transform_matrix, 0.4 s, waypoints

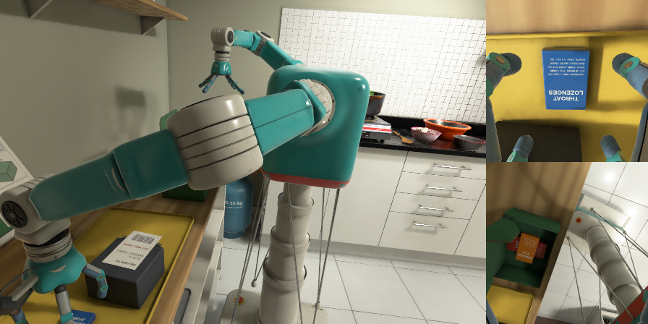R 352 -220 1141, -1 0 -100, -94 35 0, 126, tips 0 -105 99, 104 0 100, 0 104 100, -104 0 100. L 401 585 866, -1 0 -100, 65 76 -1, 101, tips 0 57 123, 57 0 123, 0 -57 123, -57 0 123. Base. Camera 59 871 1303, 15 -92 -37, -98 -19 7
right matrix: -0.346 -0.938 -0.005 0.352 -0.938 0.346 0.000 -0.220 0.002 0.005 -1.000 1.141; gripper: 0.126; thumb: 0.000 -0.105 0.099; index: 0.104 0.000 0.100; middle: 0.000 0.104 0.100; ring: -0.104 0.000 0.100
left matrix: -0.762 0.647 -0.010 0.401 0.648 0.762 -0.002 0.585 0.006 -0.008 -1.000 0.866; gripper: 0.101; thumb: 0.000 0.057 0.123; index: 0.057 0.000 0.123; middle: 0.000 -0.057 0.123; ring: -0.057 0.000 0.123
base: 0.000 0.000 0.000

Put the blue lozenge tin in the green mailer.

right matrix: -0.346 -0.938 -0.005 0.351 -0.938 0.346 0.000 -0.220 0.002 0.005 -1.000 1.141; index: 0.105 0.000 0.099; middle: 0.000 0.106 0.099; ring: -0.105 0.000 0.099
left matrix: -0.762 0.647 -0.008 0.399 0.647 0.762 0.001 0.585 0.007 -0.005 -1.000 0.847; thumb: 0.000 0.058 0.123; middle: 0.000 -0.058 0.123; ring: -0.058 0.000 0.123
